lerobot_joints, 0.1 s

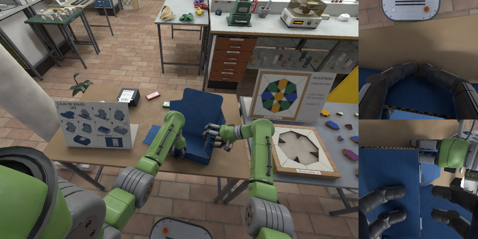R joints 2 -11 61 46 85 -112 -46, 530 -27 141, 9 75 -65, 7 65 76, 34, tips 18 -24 131, 18 25 131, -18 25 131, -18 -25 131. L joints -9 -10 61 39 47 -121 -40, 466 112 21, -15 -8 -99, 1 100 -8, 3, tips 18 9 147, 18 -10 147, -18 -10 146, -18 9 146. Torso joints 760. Base. Camera 103 16 801, 60 14 -78, 22 -97 0
{"right_j1.pos": 2.3, "right_j2.pos": -10.6, "right_j3.pos": 61.3, "right_j4.pos": 46.5, "right_j5.pos": 85.3, "right_j6.pos": -111.6, "right_j7.pos": -45.6, "right_grip.pos": 27, "right_thumb_x.pos": 18.5, "right_thumb_y.pos": -24.2, "right_thumb_z.pos": 130.9, "right_index_x.pos": 18.4, "right_index_y.pos": 25.4, "right_index_z.pos": 130.8, "right_middle_x.pos": -18.4, "right_middle_y.pos": 25.5, "right_middle_z.pos": 130.8, "right_ring_x.pos": -18.4, "right_ring_y.pos": -25.5, "right_ring_z.pos": 130.6, "left_j1.pos": -8.9, "left_j2.pos": -10.1, "left_j3.pos": 61.4, "left_j4.pos": 38.8, "left_j5.pos": 47.3, "left_j6.pos": -121.1, "left_j7.pos": -40.0, "left_grip.pos": 3, "left_thumb_x.pos": 18.2, "left_thumb_y.pos": 9.3, "left_thumb_z.pos": 147.0, "left_index_x.pos": 18.4, "left_index_y.pos": -10.1, "left_index_z.pos": 146.9, "left_middle_x.pos": -18.4, "left_middle_y.pos": -9.5, "left_middle_z.pos": 146.1, "left_ring_x.pos": -18.4, "left_ring_y.pos": 8.6, "left_ring_z.pos": 146.2, "t1.pos": 760.4, "forward.pos": 0.0, "left.pos": 0.0, "turn_left.pos": 0.0}

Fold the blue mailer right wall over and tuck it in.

{"right_j1.pos": 6.3, "right_j2.pos": -11.0, "right_j3.pos": 63.4, "right_j4.pos": 45.8, "right_j5.pos": 86.5, "right_j6.pos": -117.6, "right_j7.pos": -44.6, "right_grip.pos": 23, "right_thumb_x.pos": 18.5, "right_thumb_y.pos": -23.8, "right_thumb_z.pos": 131.1, "right_index_x.pos": 18.4, "right_index_y.pos": 22.5, "right_index_z.pos": 130.9, "right_middle_x.pos": -18.4, "right_middle_y.pos": 22.6, "right_middle_z.pos": 131.0, "right_ring_x.pos": -18.4, "right_ring_y.pos": -22.7, "right_ring_z.pos": 130.7, "left_j1.pos": -8.7, "left_j2.pos": -8.8, "left_j3.pos": 59.4, "left_j4.pos": 37.2, "left_j5.pos": 47.4, "left_j6.pos": -120.5, "left_j7.pos": -40.5, "left_grip.pos": 2, "left_thumb_x.pos": 18.2, "left_thumb_y.pos": 9.5, "left_thumb_z.pos": 147.1, "left_index_x.pos": 18.4, "left_index_y.pos": -9.9, "left_index_z.pos": 147.0, "left_middle_x.pos": -18.4, "left_middle_y.pos": -9.8, "left_middle_z.pos": 146.1, "left_ring_x.pos": -18.4, "left_ring_y.pos": 33.9, "left_ring_z.pos": 153.6, "t1.pos": 759.5, "forward.pos": 0.0, "left.pos": -0.1, "turn_left.pos": 0.0}
